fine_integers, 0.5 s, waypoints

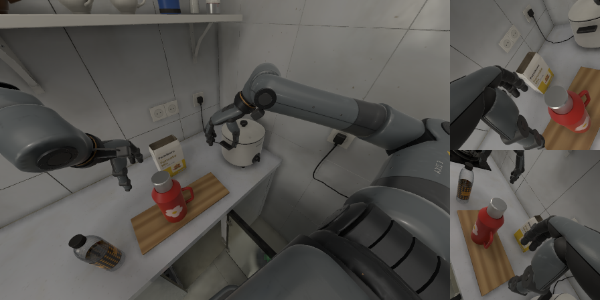R 459 -235 365, -1 0 -100, 71 71 0, 60, tips 17 8 123, 27 85 125, 6 85 124, -16 85 121. L 489 41 354, 0 0 -100, -94 33 0, 80, tips 17 2 124, 28 -94 125, 6 -95 125, -17 -95 121. Base. Camera 122 -42 679, 64 -38 -67, -51 -86 0
45914,-23528,36503,-12000,-28925,-18,6001,1690,839,12342,2704,8507,12500,560,8474,12432,-1599,8497,12120,48859,4144,35413,18154,-25633,61,7988,1694,180,12376,2792,-9437,12474,560,-9480,12470,-1691,-9514,12148,0,0,0

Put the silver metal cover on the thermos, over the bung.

45935,-23585,36486,-12005,-28927,-10,6027,1710,778,12337,2686,8562,12493,560,8481,12428,-1580,8471,12098,46268,10482,43081,18142,-25600,-23,8020,1709,194,12378,2815,-9517,12469,560,-9513,12469,-1740,-9551,12144,0,-1,-1
